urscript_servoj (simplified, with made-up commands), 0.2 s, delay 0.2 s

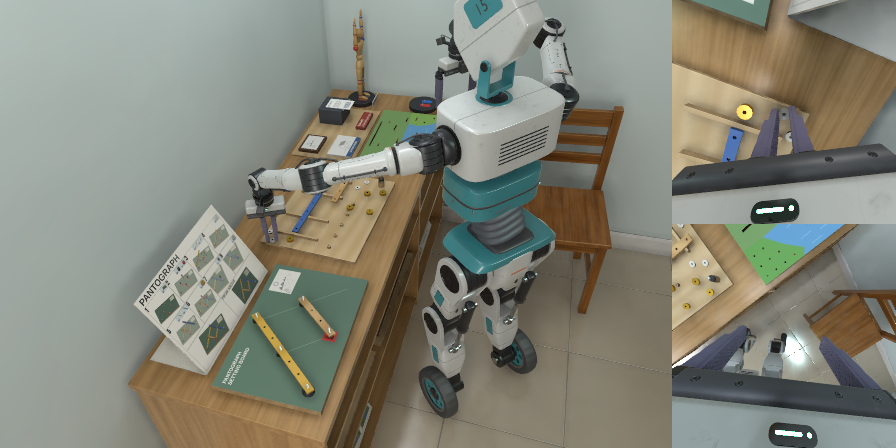R joints 109 37 -89 105 -72 98 -111, 417 -143 331, 0 0 -100, 0 -100 0, 128. L joints 73 67 -103 54 -78 63 146, 437 609 25, 0 0 -100, 34 94 0, 18. Torso joints 394. Base. Camera -998 996 1344, 69 -31 -66, -47 -88 -8
right: servoj([1.8993, 0.6530, -1.5514, 1.8380, -1.2587, 1.7102, -1.9316])
right: rq_move(0)
left: servoj([1.2785, 1.1726, -1.7926, 0.9492, -1.3698, 1.1056, 2.5396])
left: rq_move(220)
set_torso([0.394])
set_base([0.000, 0.000, 0.0000])

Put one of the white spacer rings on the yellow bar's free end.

left: servoj([1.3184, 1.2081, -1.7879, 0.9976, -1.3960, 1.1410, 2.5590])
left: rq_move(231)
set_base([0.000, 0.000, -0.0004])
